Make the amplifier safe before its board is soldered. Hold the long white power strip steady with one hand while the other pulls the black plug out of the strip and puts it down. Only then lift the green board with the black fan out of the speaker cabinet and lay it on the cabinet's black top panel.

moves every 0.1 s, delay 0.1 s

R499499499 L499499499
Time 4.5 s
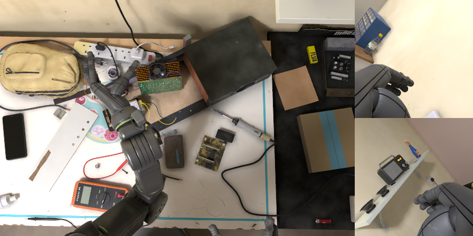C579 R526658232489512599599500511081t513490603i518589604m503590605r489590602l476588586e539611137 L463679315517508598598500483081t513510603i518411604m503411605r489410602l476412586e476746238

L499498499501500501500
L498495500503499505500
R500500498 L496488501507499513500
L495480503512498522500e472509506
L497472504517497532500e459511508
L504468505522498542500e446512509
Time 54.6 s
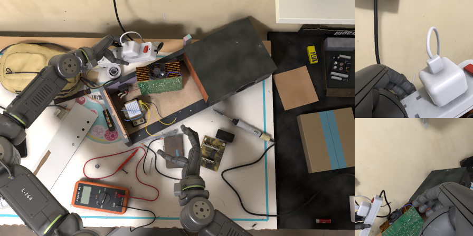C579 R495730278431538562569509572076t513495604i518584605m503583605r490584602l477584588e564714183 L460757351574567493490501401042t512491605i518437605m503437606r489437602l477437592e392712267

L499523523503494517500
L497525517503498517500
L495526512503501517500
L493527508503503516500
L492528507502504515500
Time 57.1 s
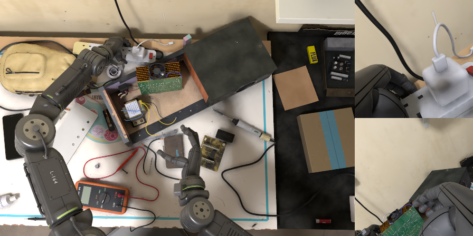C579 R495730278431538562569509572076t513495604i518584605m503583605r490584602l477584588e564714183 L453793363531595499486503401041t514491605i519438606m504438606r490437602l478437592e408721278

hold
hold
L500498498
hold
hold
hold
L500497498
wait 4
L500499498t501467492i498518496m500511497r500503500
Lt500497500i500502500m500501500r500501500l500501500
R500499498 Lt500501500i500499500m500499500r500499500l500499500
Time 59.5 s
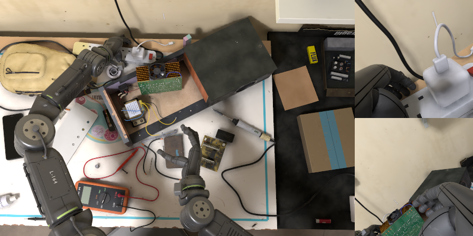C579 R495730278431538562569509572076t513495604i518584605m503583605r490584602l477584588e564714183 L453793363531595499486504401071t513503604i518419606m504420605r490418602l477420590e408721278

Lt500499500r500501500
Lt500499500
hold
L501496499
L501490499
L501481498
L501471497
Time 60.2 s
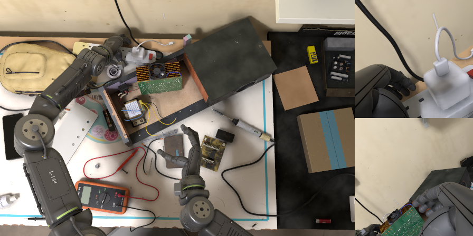C579 R495730278431538562569509572076t513495604i518584605m503583605r490584602l477584588e564714183 L453792363531595499486504401069t513502605i518420606m504420606r490419602l477422590e408720278

L502462496
L502454494
L501447491
L501441487
L501439484500500499500
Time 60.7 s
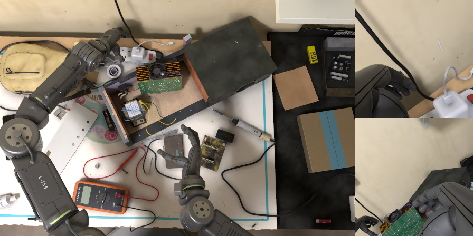C579 R495730278431538562569509572076t513495604i518584605m503583605r490584602l477584588e564714183 L453772361531595499487504401069t513502605i518420606m504420606r490419602l477422590e400714274

L502441482500500498500
L502448479500498495500
L503459474500496491500
L502471469501493487500
L502482464501491483500e474491473
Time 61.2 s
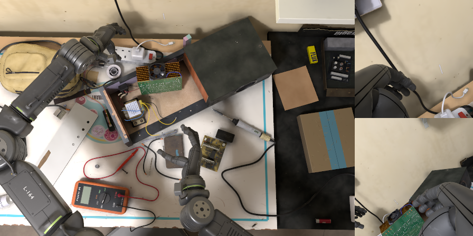C579 R495730278431538562569509572076t513495604i518584605m503583605r490584602l477584588e564714183 L455751352539592502492506401069t513502605i518420606m504420606r490419602l477422590e391708266

L502488462501490481500
L504492460501490479500
L505495462501490480500
L507499465501491481500
L509505471500493485500
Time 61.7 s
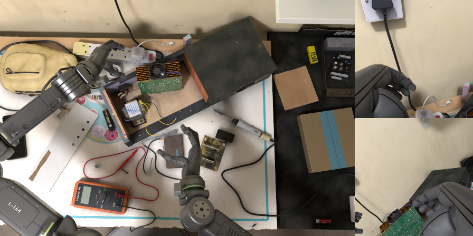C579 R495730278431538562569509572076t513495604i518584605m503583605r490584602l477584588e564714183 L457747337562578512509508401069t513502605i518420606m504420606r490419602l477422590e381705253

L513512480500495489500
L514516489500497493500
L513515495
L509511498
hold
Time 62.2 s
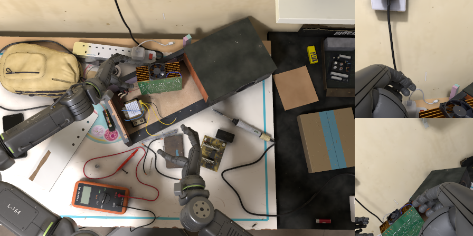C579 R495730278431538562569509572076t513495604i518584605m503583605r490584602l477584588e564714183 L462753332569570516515507401069t513502605i518420606m504420606r490419602l477422590e380710252

hold
hold
L501502499t500502500i500497500m500497500r500498500l499495498
L504506500
L507512501500501499500r500498500
L510517502
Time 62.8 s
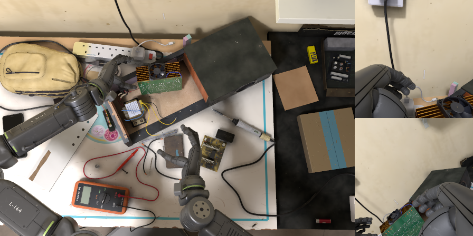C579 R495730278431538562569509572076t513495604i518584605m503583605r490584602l477584588e564714183 L464755332569570515514507401074t513504605i518417605m504417606r490418602l477417589e381711254

L512520502501501499500
L513521501501501499500
L513517501
L512513501
L510509500
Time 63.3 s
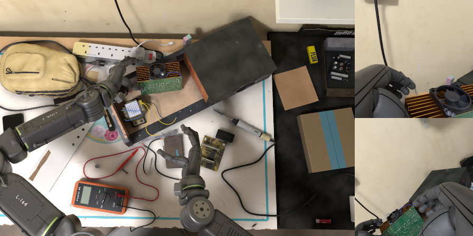C579 R495730278431538562569509572076t513495604i518584605m503583605r490584602l477584588e564714183 L469763333571569515513508401074t513504605i518417605m504417606r490417602l476417588e384715259

L506506500
hold
L501500499
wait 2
Lt500497500i500502500m500502500r500502500l500502501
Lt500495500i500504500m500504500r500504500l500504502
Li500504500r500504500
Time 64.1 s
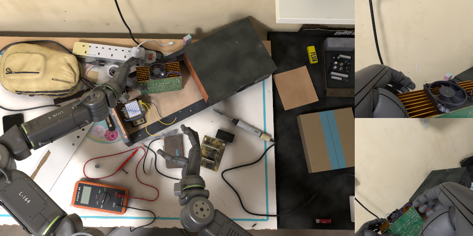C579 R495730278431538562569509572076t513495604i518584605m503583605r490584602l477584588e564714183 L471765334571569515513508401072t513502605i518418606m504418606r490418602l477417589e386716260

Lt500496500i500504500m500504500r500504500l500504502
Lt500495500i500504500m500504500r500504500l500504502
Li500504500m500505500r500505500l500505502
Lt500495500i500504500m500505500r500505500l500504501
Lt500496500i500504500m500505500r500505500l500506500
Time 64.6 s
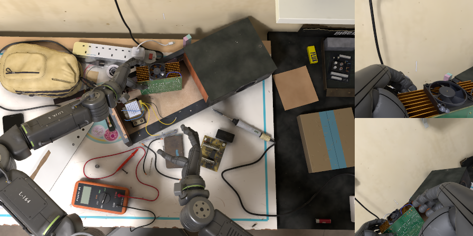C579 R495730278431538562569509572076t513495604i518584605m503583605r490584602l477584588e564714183 L471765334571569515513508401058t513495605i518425606m504425606r490425602l477424592e386716260

Lt500496500i500504500m500505500r500505500
Lt500496500i500504500m500505500r500505500l500504500
Lt500501500i500504500m500505500r500505500l500506500
Lt499500500i500499500m500500499r500504500l500503500
Lt501481498i500508500m500504499
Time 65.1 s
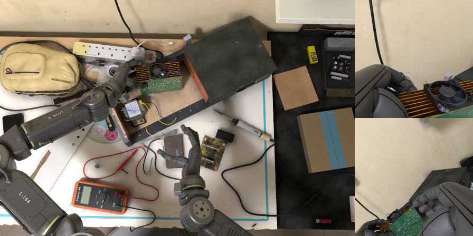C579 R495730278431538562569509572076t513495604i518584605m503583605r490584602l477584588e564714183 L471765334571569515513508401051t513494605i518430606m504431606r490432602l477433592e386716260

Lt503461490i500518497m500508498r500504499
Lt505451481i499526494m500514496r500508499
Lt504453482i499526494m500515496
Lt503453480i500529493m500518496l500503500
Lr501509499
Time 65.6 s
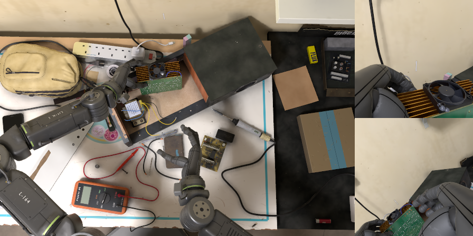C579 R495730278431538562569509572076t513495604i518584605m503583605r490584602l477584588e564714183 L471765334571569514513507401046t514489605i517430605m503431605r489432602l477433591e386716260

hold
hold
L500497499
L500493498
L501486496
L500477495
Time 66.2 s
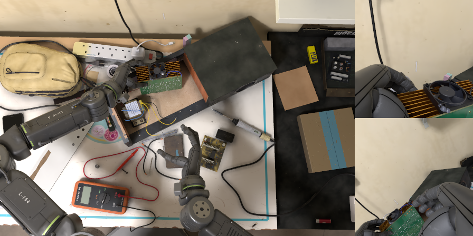C579 R495730278431538562569509572076t513495604i518584605m503583605r490584602l477584588e564714183 L471764334571569514513507401046t514489605i518431606m503432605r490433602l477436591e385715260

L500465493t502452479
L501455493e494494493
L501447493
L503445493499499499500
L506451494496496496500
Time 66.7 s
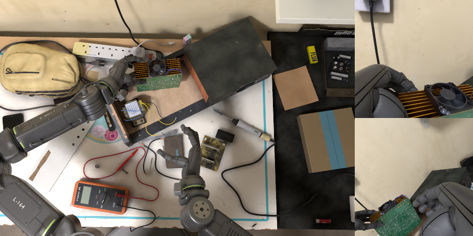C579 R495730278431538562569509572076t513495604i518584605m503583605r490584602l477584588e564714183 L471746331570570515514507401046t513490605i518431606m503432605r490433602l477436591e383713257

L511461497492493494500
L517476500488489491500
L522489502485486488500
L526499504482483486500
L528505504480482485500
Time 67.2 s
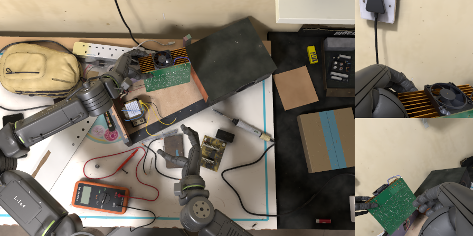C579 R495730278431538562569509572076t513495604i518584605m503583605r490584602l477584588e564714183 L479736332577563515529487405046t513490605i518431606m503432605r490433602l477436591e388712263

L529507504479481485500
L529508504479481485500
L529508504480481485500
L529508504480481485500
L529507504479481485500
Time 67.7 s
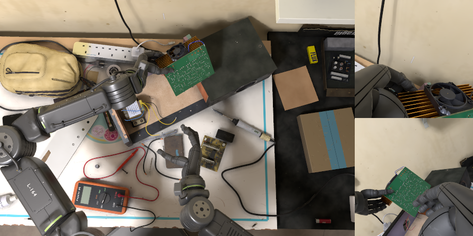C579 R495730278431538562569509572076t513495604i518584605m503583605r490584602l477584588e564714183 L492740335584550520547451426046t513490605i518431606m503432605r490433602l477436591e399713273

L529507504479481485500
L529507503479481485500
L529508503480481485500
L527510503481482486500
L524512502483484488500
